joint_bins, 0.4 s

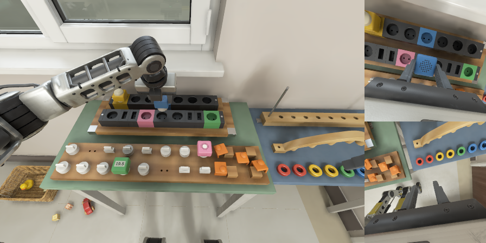R joints 82 110 -88 138 -97 76 -151, 268 -392 207, 17 0 -98, 0 -100 0, 40. L joints 63 25 -68 98 49 -94 63, 507 85 165, 34 0 -94, 0 -100 0, 47. Torso joints 454. Base. Head 2 52. Camera 116 2 540, 62 2 -78, 3 -100 0

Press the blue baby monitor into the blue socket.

128 128 128 128 128 128 128 93 140 105 132 52 129 155 85 85 128 128 128 128 128 128
